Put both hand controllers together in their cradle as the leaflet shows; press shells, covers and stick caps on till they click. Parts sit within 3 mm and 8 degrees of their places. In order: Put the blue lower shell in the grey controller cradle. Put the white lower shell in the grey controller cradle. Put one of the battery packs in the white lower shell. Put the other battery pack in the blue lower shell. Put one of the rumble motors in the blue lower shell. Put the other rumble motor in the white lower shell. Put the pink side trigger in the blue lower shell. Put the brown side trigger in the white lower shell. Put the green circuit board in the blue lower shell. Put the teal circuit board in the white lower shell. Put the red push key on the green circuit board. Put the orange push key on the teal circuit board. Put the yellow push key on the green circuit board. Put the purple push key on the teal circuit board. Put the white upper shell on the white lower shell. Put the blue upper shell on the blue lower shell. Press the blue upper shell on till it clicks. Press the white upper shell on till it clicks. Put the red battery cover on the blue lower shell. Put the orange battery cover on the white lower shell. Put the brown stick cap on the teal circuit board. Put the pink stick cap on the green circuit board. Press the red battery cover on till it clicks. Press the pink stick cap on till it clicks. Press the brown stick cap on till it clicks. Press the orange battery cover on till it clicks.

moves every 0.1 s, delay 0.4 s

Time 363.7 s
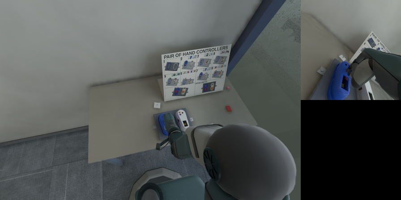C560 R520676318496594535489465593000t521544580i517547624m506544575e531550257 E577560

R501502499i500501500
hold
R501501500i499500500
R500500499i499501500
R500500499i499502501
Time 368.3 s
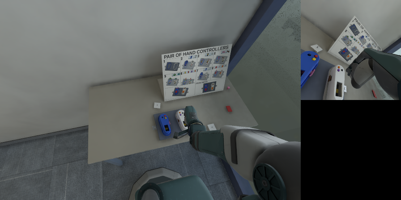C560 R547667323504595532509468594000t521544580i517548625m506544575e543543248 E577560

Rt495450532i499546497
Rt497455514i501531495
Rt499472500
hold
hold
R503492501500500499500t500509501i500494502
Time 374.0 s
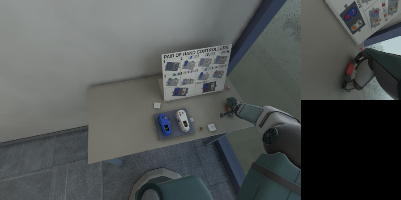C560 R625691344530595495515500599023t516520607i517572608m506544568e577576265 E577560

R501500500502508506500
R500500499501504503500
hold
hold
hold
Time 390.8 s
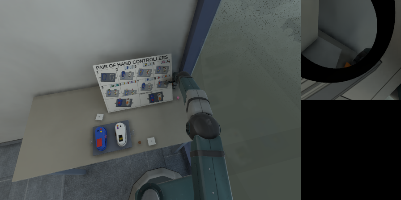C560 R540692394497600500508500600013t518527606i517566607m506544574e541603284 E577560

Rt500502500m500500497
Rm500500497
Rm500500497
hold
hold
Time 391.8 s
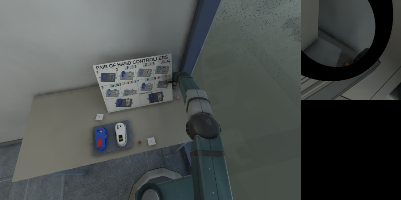C560 R540691394497600500508500600012t517528606i518565607m506544568e541603284 E577560

R517483462500503500500
R518486451500503500500
R514490447500503500500
R508494445499502500500
R501496445
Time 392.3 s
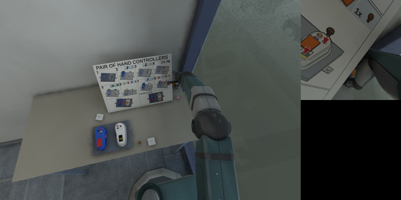C560 R544684387497600500509500600012t517528606i518564607m506544568e542592282 E577560

R491498446499499500500
R481501449499497500500
R470503455499495500500
R461504461499493500500
R454506469499491500500
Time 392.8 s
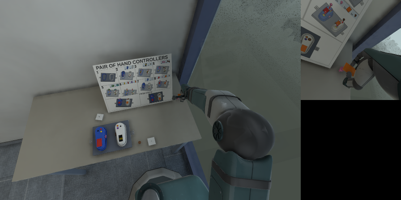C560 R548680358497600501513499599012t517528606i518564607m506544568e544565270 E577560

R450508475499490500500
R452511481499490500500
R457514485500491500500
R472518491500494500500
R487518496
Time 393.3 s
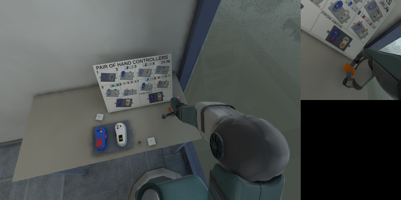C560 R529682337497600501500499600012t517528606i518564607m506544568e537555262 E577560

R496513499t501502500i500498500
R498506500
R499502500
hold
hold
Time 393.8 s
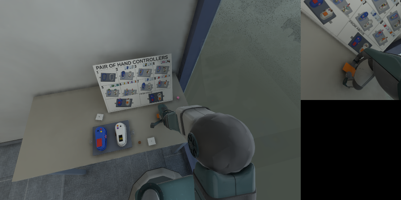C560 R515691332497600500489500599011t517528606i518564607m506544568e528559265 E577560

R500501500500497498500
R500501501501493495500
R500501501501489492500
R500501500502487491500
R500501500503484489500
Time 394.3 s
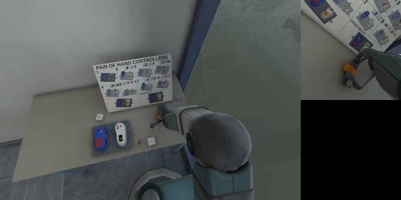C560 R514691332497600500489500599011t517528606i517565608m506544568e528560265 E577560

R500501500505482487500
R499501500506481487500
R499501500506481487500
R500501500507483488500
R500501500507486490500
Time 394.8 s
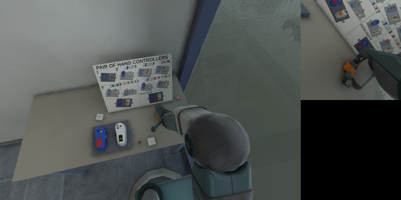C560 R515691332514599505466500594011t519528606i517565608m506544568e528559265 E577560

R500501500506490492500
R500500500504493494500
R500500500502496497500
Rt499501499i501496498
hold
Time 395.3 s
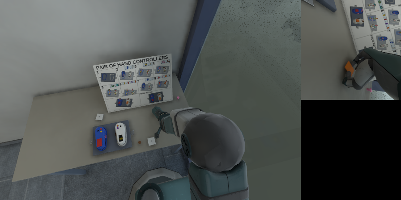C560 R515691333530592523440500580011t519528606i517565608m506544568e526560265 E577560

hold
Ri500498500
Rt501500500i500500501
Rt500498500i499502500
Rt500495501i500504499
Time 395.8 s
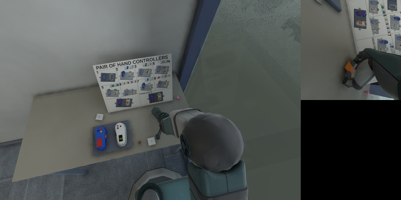C560 R515690333532591527436500577011t518528606i518564608m506544568e526560265 E577560

Rt499493500i499507499m500500502
Rm500500504
Rt499498500m500500504
Rm500500503
Rt499501500m500500502
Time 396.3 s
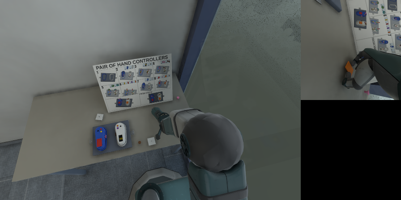C560 R515691333532591527436500577018t518523607i517569608m506544569e526560265 E577560

Ri500499500
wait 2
R500489500
R501475500500502501500
R503460500499506505500
R507452502498511508500t499496500i499506500
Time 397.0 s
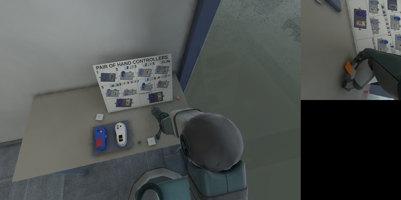C560 R515691333532591527436500577021t517522607i517572608m506543574e526560265 E577560

R518457505498514509500t499494501i499507500
R531470508498516508500
R539483510498517508500
R543492510499518508500
R544498510499518508500
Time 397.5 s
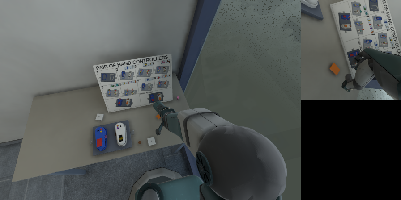C560 R517673334527593523445496583025t516520607i516575608m506544574e528550256 E577560

R545501510500518507500
R545504510500517507500
R545507509500517507500
R544508509500517507500
R541509508501516507500
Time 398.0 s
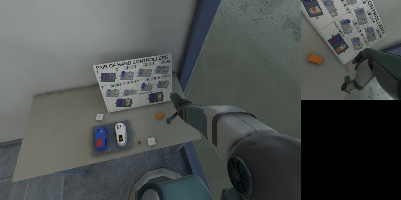C560 R537667338518598512476492597030t516516607i516579608m506544574e537546252 E577560

R533508506501512505500
R524505504501508503500
R514502502500505502500
hold
hold
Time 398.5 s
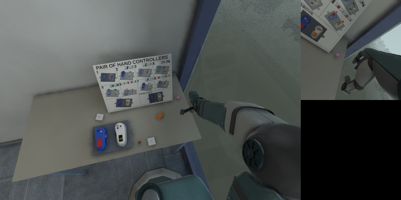C560 R560671343507599508509491599030t516516607i516579608m506544574e548551257 E577560

hold
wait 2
B495500500
B486500500
R499500499 B476500500
B467500500
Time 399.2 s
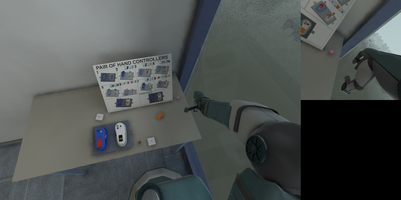C560 R564672344506599508514491599030t516516607i516579608m506544574e550552258 E577560

B459500500
B451500500
B445500501
B440500501
B435500500
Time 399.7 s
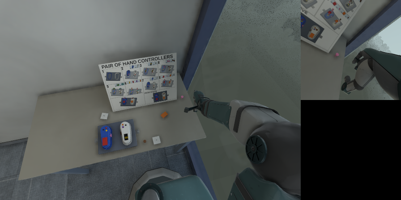C560 R564672344506599508514491599030t516516607i516579608m506544574e549552258 E577560

B432500500
B431500500
B432500500
B433500500
B436500501
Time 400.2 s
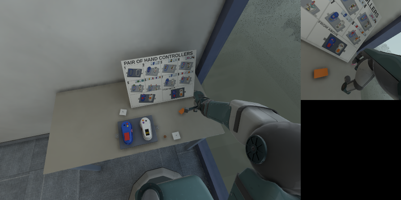C560 R564672344506599508514491599030t516516607i516579608m506544574e549552258 E577560

B441500501
B447500500
B453500500
B461500500
B470500500
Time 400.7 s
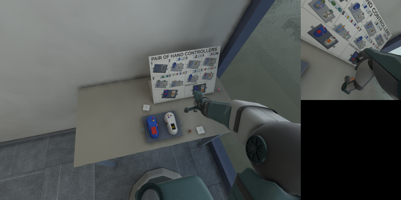C560 R564672344506599508514491599030t516516607i516579608m506544574e550552258 E577560

B480500500
B489500500
hold
hold
hold
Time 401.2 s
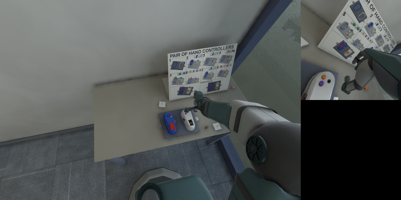C560 R564672344506599508514491599030t516516607i516579608m506544574e550552258 E577560

hold
hold
R508498501500503501500
R517496503500506503500
R527494506501510505500
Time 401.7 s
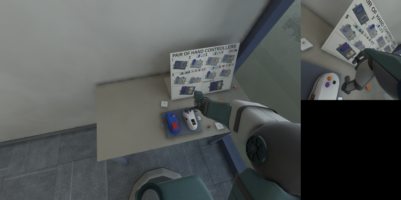C560 R564672344506599508514491599030t516516607i516579608m506544574e550552258 E577560

R534492508502513506500
R540491508502515506500
R543491508501515507500
R545493509502516507500
R546496509503516507500
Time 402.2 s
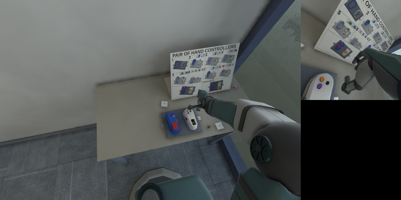C560 R570670345503600508523491597030t516516607i516579608m506544574e552552258 E577560

R547500508503516507500
R547503508502515507500
R546512508503515507500
R542522507504515507500
R527534504504513507500
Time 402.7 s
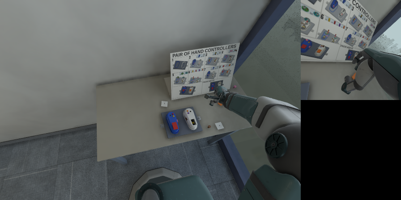C560 R592667351492599512551493586030t516516607i516579608m506544574e561556258 E577560

R513540501503510506500
R505536499503507504500
R502527498502504503500
R501514499501502501500
hold
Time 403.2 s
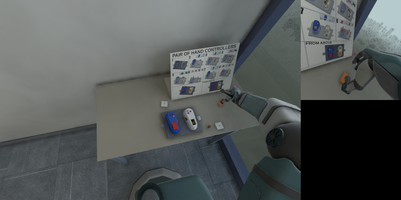C560 R613676355483596521573498568030t516516607i516579608m506544574e572568263 E577560

hold
hold
hold
R499507499
R499512499499499500500
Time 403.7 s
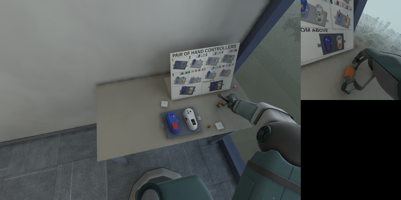C560 R614687355480595525578500563030t516516607i516579608m506544574e575576267 E577560

R500509500
R500503500
hold
R500501500t501503499i501495500
hold
Rt501505499i501495500
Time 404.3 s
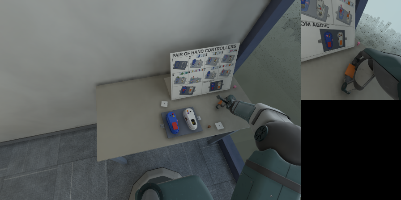C560 R614691355480595523577500563030t516516607i516579608m506544574e575578268 E577560

Rt500505500i500495500
Ri500495500
Rt500499500i500499500
Rt500500499i500499499m500500498
Ri500498499m500500497
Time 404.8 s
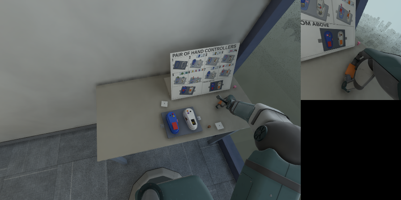C560 R614691355480595524577500563024t516520607i517573608m506544574e575579268 E577560

Rt500502499m500500497
Rt500502500m500500497
Rt500502500i500497500
R500500500500499499500m500500498
R500500500498496498500
R500501500495493496500
R500501500493489494500
R499501500493487492500
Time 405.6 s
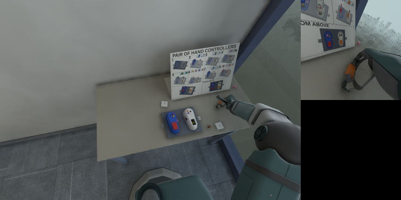C560 R614691355480595524577500563023t516520607i517572608m506544569e575579268 E577560

R499501500492484490500
R499501500491481489500
R499501500491479487500
R499501500492477486500
R499501500494477485500
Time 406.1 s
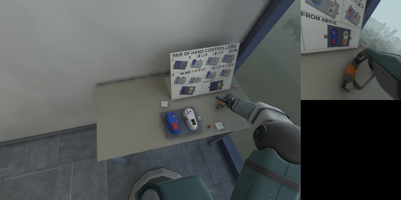C560 R614691355486598513567500574022t517521607i517572608m506544568e575579268 E577560

R499501500495479485500
R499501500496482487500
R499501500497485489500
R499501500499488491500
R499501500500491493500
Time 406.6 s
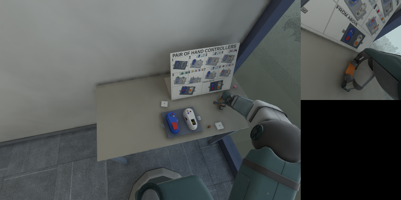C560 R615691354510599497533500594022t517521607i517572608m506544568e574579269 E577560

R500501500500495496500
hold
hold
Ri500498499
Rt500501500i500499500
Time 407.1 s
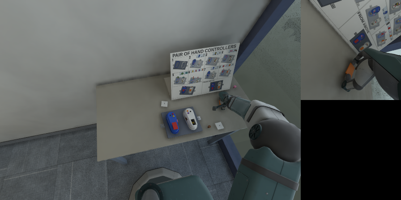C560 R615691354530595498507500600022t517521607i517572608m506544568e573579269 E577560

Rt500499500i500501500
Rt498497500i500503500
Rt499495501i499505500
Rt498494502i499506500m500500503
Rt500497500m500500504
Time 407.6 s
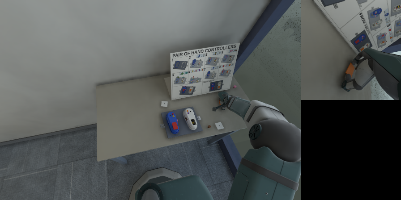C560 R615691354532595498506500600023t517521607i517572608m506544568e572579269 E577560

Rt501500499i500501499m500500504
Rt501501499m500500503
hold
hold
R501500499
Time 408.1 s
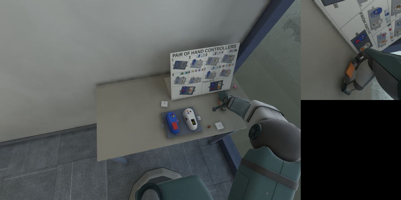C560 R615691354531595498506500600032t515515608i516579608m506543572e573579269 E577560

R502500499500501501500t500504499i500495500
Rt500505499
Rt501505500i501495501
Rt501504500i501495500
Rt500499500i500499500
Rt500500499i500498499
Rt500502499i500497499m500500497
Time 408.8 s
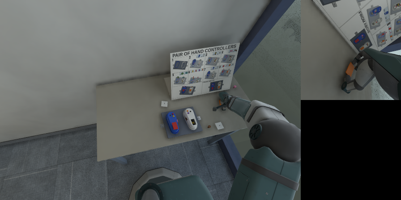C560 R616691354531595498507500600026t516519606i516575607m506543574e573579269 E577560

hold
Rt500503500m500500497
Rt500504499i500496499m500500497
Rm500500497
R501498500m500500497
R501488500m500500497
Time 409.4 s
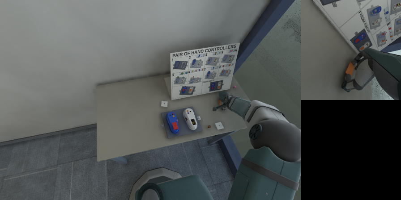C560 R616691354531595498507500600023t516520606i517572607m506544571e573579269 E577560

R500476499
R497461498i501495499m500501498
R492453494500499500500
R477458485500497500500
R462471475500495500500
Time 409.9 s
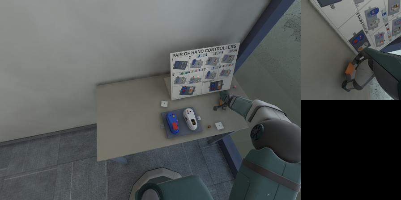C560 R616688354531595498507500600022t516521606i517572608m506544566e572578269 E577560

R454483469499494500500
R451492467499494500500
R450498466500494500500
R449501466500493500500
R448503467499492500500
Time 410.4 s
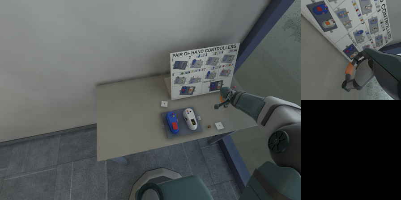C560 R604668346532595500502500600023t516521606i517572608m506545565e565559260 E577560

R448504467499492501500
R451506468499492501500
R456509472499492500500
R470515482500494500500
R484519491
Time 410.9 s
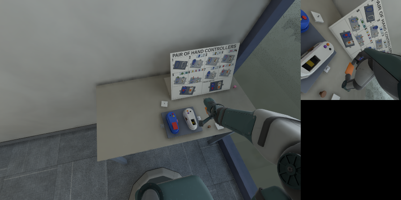C560 R577668328532595504489500599023t516521606i517572608m506545565e554546249 E577560

R493514497499499501500
hold
hold
hold
R500503500504500500500
